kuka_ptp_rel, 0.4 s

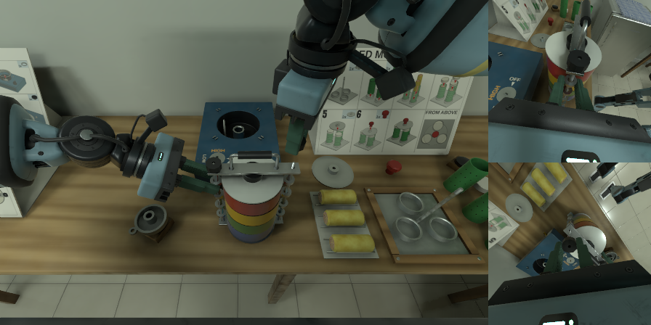R joints 127 27 -81 107 -76 101 -159, 436 -83 1080, 1 0 -100, -87 48 -1, 26. L joints -54 129 62 119 -37 23 -67, 430 61 972, 1 -86 -52, -100 -1 -1, 21. Torso joints 422. Base. Head 0 50. Camera 183 0 1326, 64 0 -77, 0 -100 0

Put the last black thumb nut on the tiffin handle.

R: PTP_REL {A1 -1.89, A2 0.74, A3 -0.59, A4 1.42, A5 -1.10, A6 -0.91, A7 -0.98}
R: GRIP(0.1)
L: GRIP(0.4)
